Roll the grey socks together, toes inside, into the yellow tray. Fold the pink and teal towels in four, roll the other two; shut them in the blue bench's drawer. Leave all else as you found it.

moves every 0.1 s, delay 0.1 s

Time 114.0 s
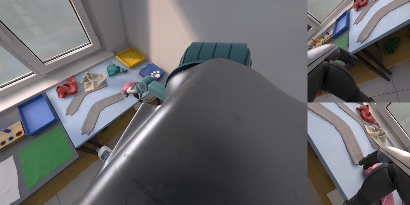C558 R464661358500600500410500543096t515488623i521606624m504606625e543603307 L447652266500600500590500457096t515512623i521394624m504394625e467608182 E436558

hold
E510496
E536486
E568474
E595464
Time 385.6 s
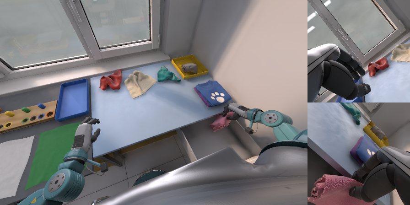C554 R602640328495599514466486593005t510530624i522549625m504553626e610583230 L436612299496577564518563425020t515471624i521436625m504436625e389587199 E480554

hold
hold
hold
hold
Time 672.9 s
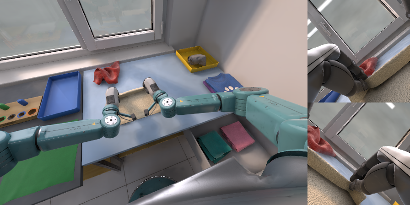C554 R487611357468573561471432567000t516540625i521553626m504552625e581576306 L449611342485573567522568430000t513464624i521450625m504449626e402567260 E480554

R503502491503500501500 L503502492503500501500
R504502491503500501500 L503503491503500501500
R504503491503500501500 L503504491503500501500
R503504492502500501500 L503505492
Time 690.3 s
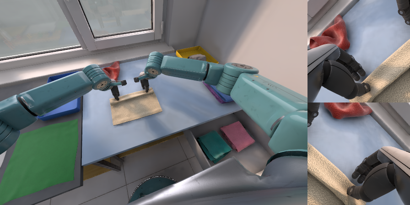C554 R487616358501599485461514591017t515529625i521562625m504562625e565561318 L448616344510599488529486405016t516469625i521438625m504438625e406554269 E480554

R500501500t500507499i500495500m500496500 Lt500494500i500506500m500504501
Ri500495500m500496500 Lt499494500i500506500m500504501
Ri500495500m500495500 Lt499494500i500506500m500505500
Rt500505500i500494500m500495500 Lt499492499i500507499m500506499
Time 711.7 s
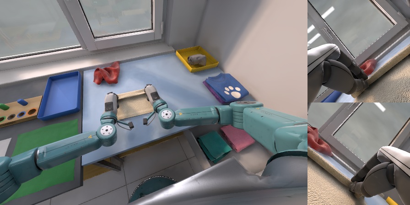C554 R488614350470568567477427564000t514537625i518553626m504551626e580585298 L449614338488568572516573434000t515463625i521449626m504451625e400579248 E480554

hold
R499498501493503498500t503519493e496496506
R498497502487505495500t502509497i502494498m500503500 Le500497503
R498497501484504494500t501489500i503515501m500519501
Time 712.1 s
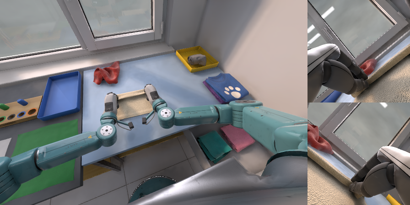C554 R488614350473573563478432569000t514536625i518553626m504551625e580584299 L449614338487568572516573434000t515463625i521449626m504451625e400579248 E480554

R499498500483502495500t501476500i503529500m500530501
R500497500483500495500t501473499i501530499m500524500
R500497500483500495500t500481499i500518498m500514499
R500498500483500495500t500486499i500507499m500507499
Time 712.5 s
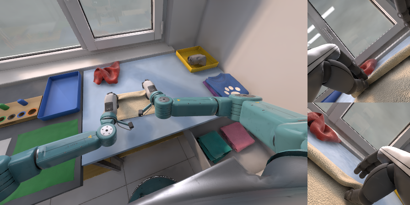C554 R488613349481588544475452584047t516517625i521579626m504579626e577581303 L449614338487568572516573434000t514463625i521449626m504451625e400578249 E480554

R499497500483499496500t499490499e494486513
R496495502484498500500
R493494504485498504500t500499500
R491494505486498506500t500503501
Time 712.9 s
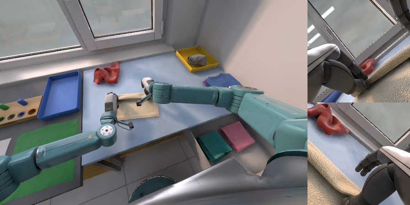C554 R487612349483596522472474593063t515506624i521583626m504584626e576575308 L449614338488568572516573434000t514463625i521449626m504451625e400578248 E480554

R490494504486498507500t500504501
R489496504486499507500
R489497505486499507500t500502500
R488499506486499507500
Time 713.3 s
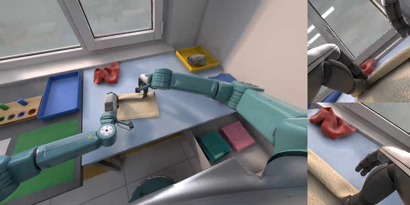C554 R482610350473596501472491596059t515509625i521583626m504584626e574573310 L449614338487568572516573434000t514463625i521449626m504451625e400578248 E480554

R488501505485500507500
R487501505485501507500
R487502505486501507500
R489507504489500506500
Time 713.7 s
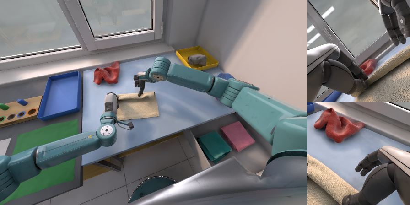C554 R477610351464591481472509596058t515510624i521583626m504584626e570572311 L449614338487568572516573434000t514463625i521449626m504451625e400578248 E480554

R493511503492500504500
R496509502496501502500
hold
hold
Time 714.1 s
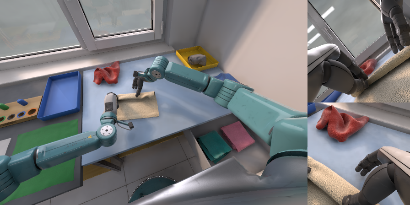C554 R474613352459587472472517594058t515510624i521583626m504584626e567573311 L449614338487568572516573434000t514463625i521449626m504451625e400578248 E480554

R501500500500500500500
hold
hold
R502499498502503500500
R504497495503506501500
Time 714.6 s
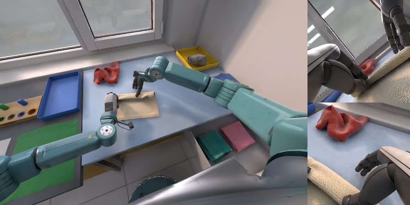C554 R474613352459587472472517594058t515510624i521583626m504584626e567573311 L449614338488568572516573434000t514463625i521449626m504451625e400578248 E480554

R506495492505509501500e511503496
R507495490507511501500e512505494
R506497488509510502500
R505501487509506502500
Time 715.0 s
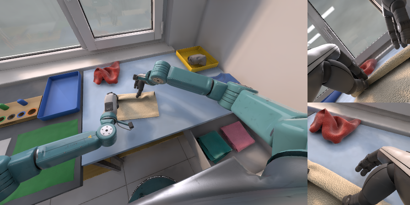C554 R476611349455588484484510598058t515510624i521583626m504584626e571575309 L449614338488568572516573434000t514463625i521449626m504451625e400578248 E480554

R503507491507503501500
R501511495504501500500
R499511498502500500500
R500508499
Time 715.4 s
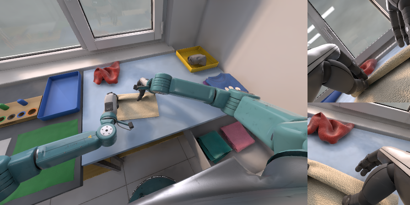C554 R477614346453588496490499599058t515510624i521583626m504584626e574579306 L449614338488568572516573434000t514463625i521449626m504451625e400578248 E480554

R500504500501500500500
hold
hold
hold
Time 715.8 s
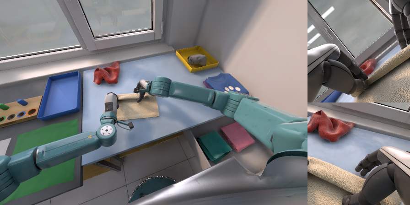C554 R477616346453588497490498599058t515510624i521583626m504584626e574580305 L449614338488568572516573434000t514463625i521449626m504451625e400578248 E480554

R500500500t500505500i500495500m500494500
Rt500511500i500489500m500489500
Rt500511500i500488500m500488500
Rt500511500i500488500m500487500
Rt500510500i500487500m500487500
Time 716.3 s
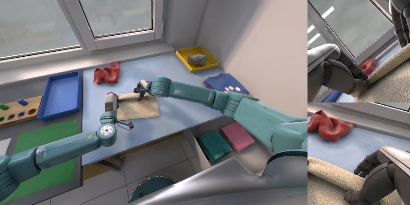C554 R477616346453588497490498599037t515520625i521572626m504573626e574580305 L449614338488568572516573434000t514463625i521449626m504451625e400578248 E480554

Rt500510500i500487500m500487500
Rt500511500i500493500m500494500
Ri500496499m500497499
Rt500504499i500495499m500496499
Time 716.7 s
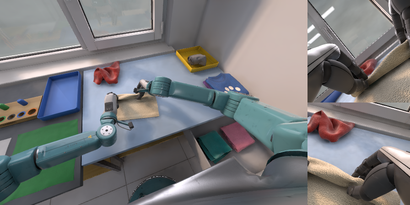C554 R477615346453588497490498599015t515530625i521560626m504560626e574580305 L449614338488568572516573434000t514463625i521449626m504451625e400578248 E480554

Rt500507497i500491498m500494498
Rt500510496i499491497m500493498
Ri499493498
hold
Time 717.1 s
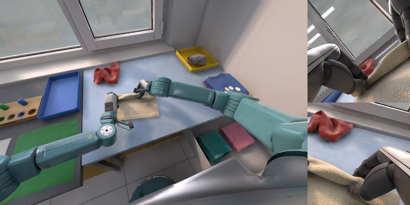C554 R477616346453588497490498599006t516534624i521554624m504556624e574580305 L449614338488568572516573434000t515463625i521449626m504451625e400578248 E480554

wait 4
R500499500
hold
R500498500
R500498500
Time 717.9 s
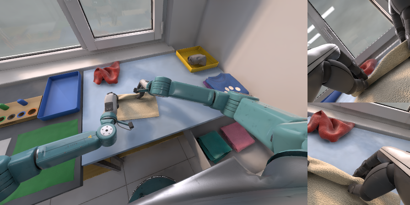C554 R477615346453588497490498599006t516534624i521553625m504555624e574580305 L449614338488568572516573434000t515463625i521449626m504451625e400578248 E480554

R500498500
R500498500
R500498500
R500498500
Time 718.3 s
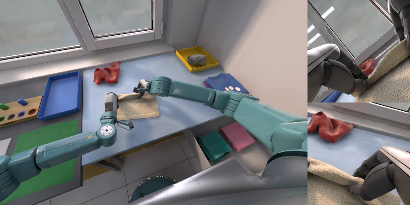C554 R477615346453588497490498599005t516534624i521553625m504555624e574580305 L449614338488568572516573434000t515463625i521449626m504451625e400578248 E480554

hold
R501499500
R501499500
hold
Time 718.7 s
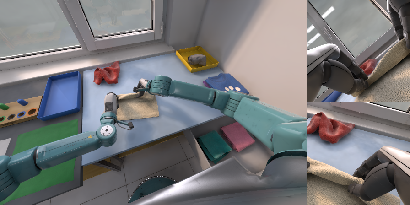C554 R477614346453588497490498599005t516534624i521553625m504555624e574580305 L449614338488568572516573434000t515463625i521449626m504451625e400578248 E480554

Ri500494498
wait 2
R499500501503498501500
R499500501506497501500
R498500501510496502500
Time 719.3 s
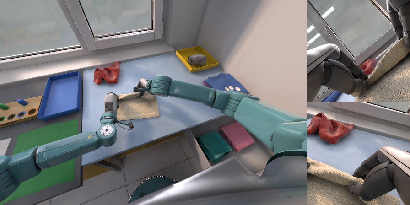C554 R477614346453588498489496599005t516534624i521553625m504555624e574580305 L449614338488568572516573434000t515463625i521449626m504451625e400578248 E480554

R497500501513494503500
R497501501514494503500e508503494
R498501501515494503500
R498501501515494503500
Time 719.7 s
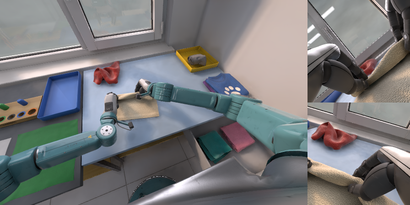C554 R476614347450586509482479596005t517534624i521553625m504555624e577581303 L449614338487568572516573434000t514463625i521449626m504451625e400578248 E480554

R498501501515495503500
R499500500515497503500
R500501499516499504500
R500501498516500505500
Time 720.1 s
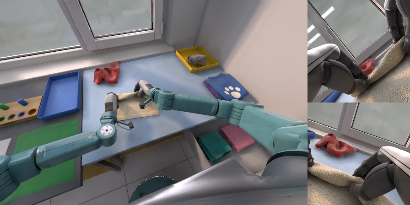C554 R475614348446581522477460589005t517534624i521554625m504555625e579585298 L449614338488568572516573434000t514463625i521449626m504451625e400578248 E480554

R500501498516500505500t499509498
R500501498516500504500
R500501499515500504500e498514482
R500501499512500504500m501496499
